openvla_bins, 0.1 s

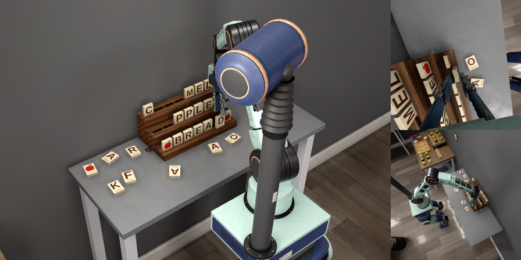R 96 -83 1919, -1 78 62, 61 50 -62, 26. Base. Camera 1245, 0 -78 -62

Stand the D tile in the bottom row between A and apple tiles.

128 131 131 128 128 128 48 128 128 128
